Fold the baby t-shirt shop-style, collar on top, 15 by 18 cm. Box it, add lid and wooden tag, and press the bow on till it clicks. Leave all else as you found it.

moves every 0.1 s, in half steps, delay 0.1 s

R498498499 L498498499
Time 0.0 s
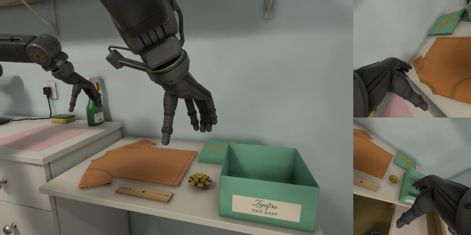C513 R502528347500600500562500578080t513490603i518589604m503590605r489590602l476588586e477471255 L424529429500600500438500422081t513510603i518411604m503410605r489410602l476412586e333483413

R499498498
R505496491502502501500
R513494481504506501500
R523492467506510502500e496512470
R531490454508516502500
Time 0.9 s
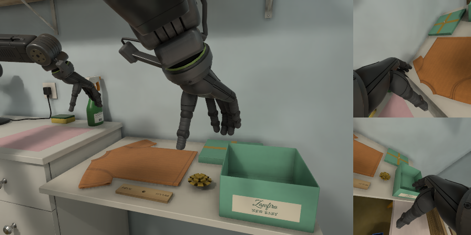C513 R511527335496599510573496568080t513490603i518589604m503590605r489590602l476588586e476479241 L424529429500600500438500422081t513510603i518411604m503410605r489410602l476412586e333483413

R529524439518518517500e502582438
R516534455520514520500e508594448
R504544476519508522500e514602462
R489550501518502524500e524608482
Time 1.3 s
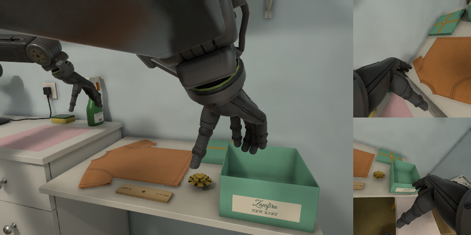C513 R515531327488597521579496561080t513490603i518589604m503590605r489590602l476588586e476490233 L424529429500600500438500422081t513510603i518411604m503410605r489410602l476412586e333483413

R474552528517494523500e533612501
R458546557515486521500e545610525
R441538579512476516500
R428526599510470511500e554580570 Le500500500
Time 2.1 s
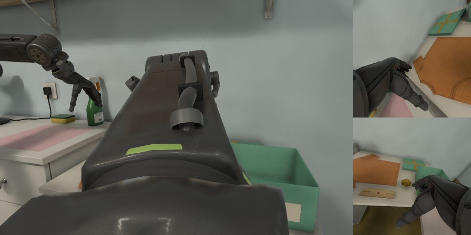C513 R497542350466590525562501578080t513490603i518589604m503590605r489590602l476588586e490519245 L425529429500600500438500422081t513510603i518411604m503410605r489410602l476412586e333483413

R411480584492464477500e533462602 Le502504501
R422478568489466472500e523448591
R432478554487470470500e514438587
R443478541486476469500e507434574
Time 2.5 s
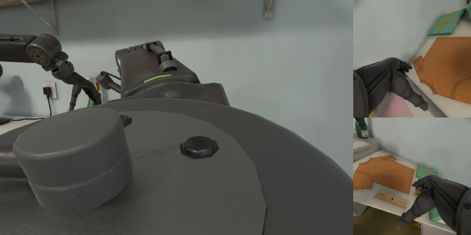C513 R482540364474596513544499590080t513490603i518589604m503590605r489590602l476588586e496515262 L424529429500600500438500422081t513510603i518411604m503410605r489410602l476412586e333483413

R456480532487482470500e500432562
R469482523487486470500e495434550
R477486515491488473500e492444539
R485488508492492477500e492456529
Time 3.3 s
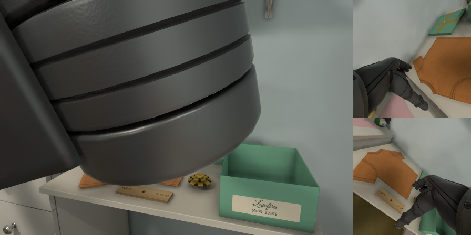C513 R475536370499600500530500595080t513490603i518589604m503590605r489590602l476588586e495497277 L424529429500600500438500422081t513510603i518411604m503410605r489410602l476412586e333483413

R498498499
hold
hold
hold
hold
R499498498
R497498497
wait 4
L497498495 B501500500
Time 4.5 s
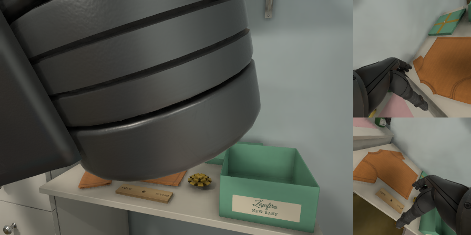C513 R475535370499600500530500595080t513490603i518589604m503590605r489590602l476588586e495496277 L424529429500600500438500422081t513510603i518411604m503410605r489410602l476412586e333483413

L494498492 B503500500
L492500490 B505500500
L490500489 B507500500
L488500484 B508500500
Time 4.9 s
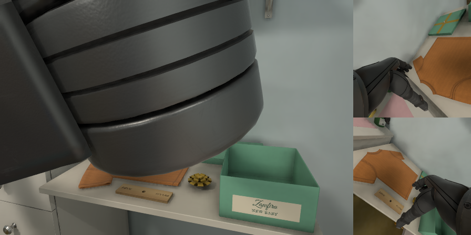C513 R476535372499600500530500595080t513490603i518589604m503590605r489590602l476588586e496497278 L425529429500600500438500422081t513510603i518411604m503410605r489410602l476412586e334483415

L482498481 B510500500
L480498476 B511500500
L478498475 B513500500
L478498473 B514500500
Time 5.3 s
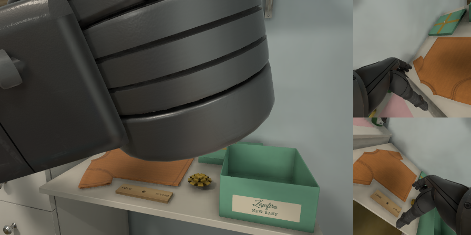C513 R478535375499600500530500595080t513490603i518589604m503590605r489590602l476588586e498496281 L425529429500600500438500422081t513510603i518411604m503410605r489410602l476412586e334483417

L477500471 B515500500
L475500468 B515500500
L474500466 B515500501
L474498466e481494495 B516500501
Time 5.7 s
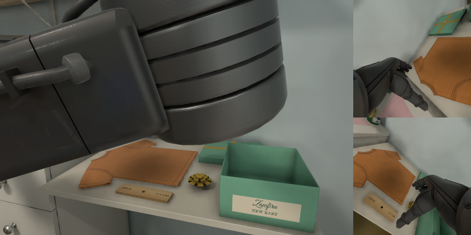C513 R483535381499600500530500595080t513490603i518589604m503590605r489590602l476588586e504497287 L425529430500600500438500421081t513510603i518411604m503410605r489410602l476412586e335484423

L472498466e481492493 B516500500
L473498468 B516500500
L473500468 B516500500
L475498468 B515500500
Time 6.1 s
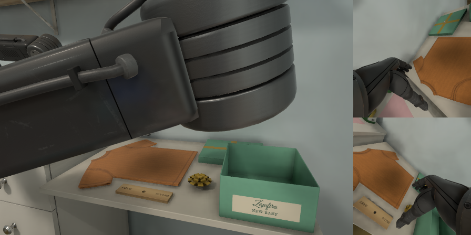C513 R487535386499600500530500595080t513490603i518589604m503590605r489590602l476588586e507496292 L425529430500600500438500421081t513510603i518411604m503410605r489410602l476412586e335483426

L477500471 B514500500
L477498471 B513500500
L478498473 B512500500
L482498476 B510500500
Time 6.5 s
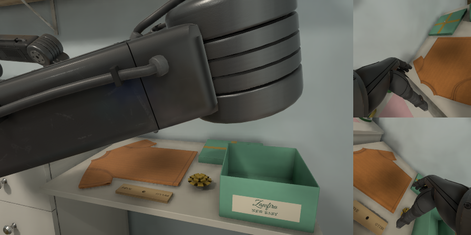C513 R490535390499600500530500595080t513490603i518589604m503590605r489590602l476588586e511496297 L425529430500600500438500421081t513510603i518411604m503410605r489410602l476412586e336483430

L485498479 B509500500
R499498498 L486498482 B507500500
L489500487 B505500500
L490500489 B504500500
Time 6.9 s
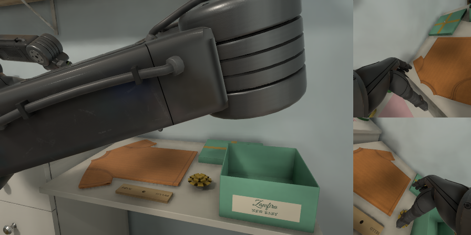C513 R493535393499600500530500595080t513490603i518589604m503590605r489590602l476588586e514496300 L425529429500600500438500421081t513510603i518411604m503410605r489410602l476412586e337483433

hold
hold
hold
hold
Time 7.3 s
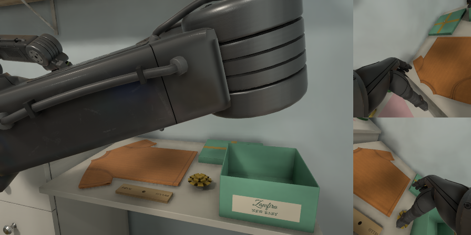C513 R493535394499600500530500595080t513490603i518589604m503590605r489590602l476588586e514496301 L424529429500600500438500421081t513510603i518411604m503410605r489410602l476412586e337483434

hold
L499500498m500501500r500501500
R498504499t500504501i500498501m500499500r500499500l500499500 L503502488500498500500t500496501i500502501l500501500
R499510498t500511503i500495502m500497501r500497500l500498501 L506506477500496500500t500489503i500505502m500503501r500503500l500502501e518480495
R499518498t500502500i500499500m500499500 L509510467500494500500t500497501i500502501m500501500e528464487
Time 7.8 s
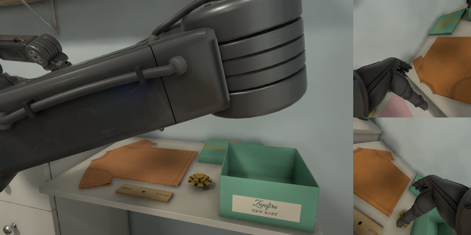C513 R493536394500600500530500595080t513493604i518587605m503589605r490589602l476587586e514497301 L425530427500600500439500421081t513507604i518413605m503412605r490411602l476413586e338482433

R499522498t500501500i500498500m500498500r500498500 L511514459500492500500t500499500i500502500m500502500r500502500e534454482
R499526498t500501500m500500499r500497500l500498501 L513518454500492500500t500499500m500500499r500503500l500502501e544448477
R499528498t500515502i500495501m500497500r500496500l500497502 L515522450500490500500t500486502i500506501m500503500r500505500l500504502e551444472
R501532498t500502500i500500499m500496500r500496500l500499501 L516526448500490500500t500498500i500503500m500504500r500504500l500501501e558444468
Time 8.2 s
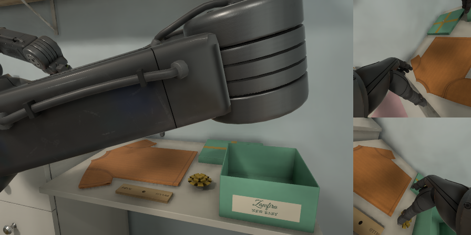C513 R493540394499600500530500595073t513498606i517581607m503587605r490585602l476585587e514498301 L427533420500600500443500418075t513502605i518416605m503413605r490415602l476416587e345473430

R500534500t500500499i500502499m500495500r500495500l500498501 L517530446500488500500t500495501i500505501m500503501r500505500l500503502e565446466
R498536499t500496498i500505498m500495500r500496500l500497501 L515534446500488500500t501484500i500510501m500506500l500503502e571454467
R498538499t500501499i500502498m500495500r500495500 L515536446500486500500t500501499i500503500m500504500r500504500l500501500e577458467
R499538498t500503500i500497498m500495500r500496500l500496502 L514538448501486498500i500501499m500504499r500504500l501503501e581468470
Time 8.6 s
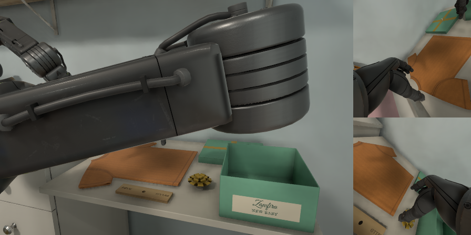C513 R493547394499600500530500595068t513500605i517580607m503581605r490579602l476581589e515501301 L430539411500600500449500414055t513490606i518425607m503420605r490420602l476419589e356464424

R499540498t500505500m500495500r500495500l501494503 L515542450501486498500t499509498i500499499m500505500r500505500e584478473
R498542499t500505500i500494499m500495500r500495500 L514546454500486500500t500502499i500502499m500505500r500505500l500506503e585482469
R498542499m500495500r500495500l501494502 L514548456500486500500t500498499i500504500m500505500r500505500l500508502e584480458
R498542499t500504500i500495500m500495500r500495500l500495501 L510548461498486499500t500497500i500504500m500505500r500505500e581488460
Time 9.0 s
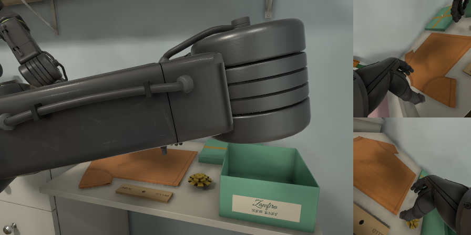C513 R493554394499600500530500595056t513505605i517573605m503575605r490573602l477575592e516504301 L433546403500600500457500410059t513497605i518426605m503425605r490426602l477424591e371460418

R498540499t500504500i500495500m500495500r500495500l500495500 L507548465500486500500t500496500i500505500m500505500r500505500l500506500
R498540499t500504500i500495500m500495500r500495500 L506548471500488500500t500495500i500505500m500505500r500504500l500503500
R498540499t500504500i500495500m500495500r500495500l500497500 L507550475500488500500i500505500m500505500r500504500l500503500
R498538499501500498500t500504500i500495500m500495500r500496500l500496500 L506552479t500496500i500504500m500504500
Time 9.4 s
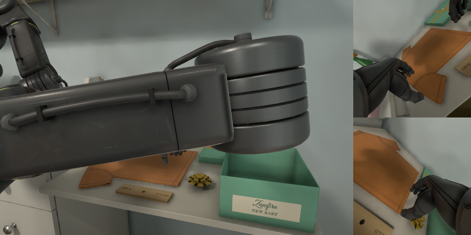C513 R493560394499600500530500595047t513509605i517568605m504569605r490568602l477570592e516506302 L435554398500600500463500407050t513493605i518431605m504430605r490431602l477430592e381460414

R498536499t500504500i500495500m500495500r500495500l500495500 L505552481498494499500t500495500i500503500m500504500r500503500l500502500
R498534499t500504500i500496500m500495500 L502550484499494498500t500495500i500502500
R496530499t500504500i500495500m500495500r500495500l500496500 L502550486501494498500t500489499i500506499m500503499r500502500l500502500
R496528499t500504500m500496500r500497500l500497500 L501548490t502476495i500514498m500507499
